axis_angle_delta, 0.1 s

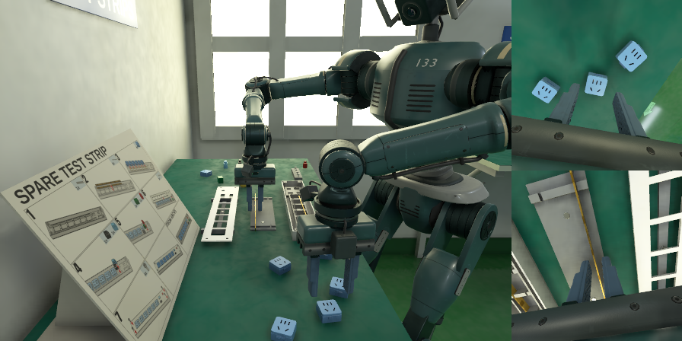R 434 -200 21, 0 0 -100, 86 -51 0, 17. L 540 221 59, 0 -1 -100, -92 39 0, 50. Base. Camera 884 560 402, -49 -82 -30, -86 51 0

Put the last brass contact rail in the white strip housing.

right position: 0.0 0.0 0.0; gripper: 0.2
left position: 0.0 0.0 0.0
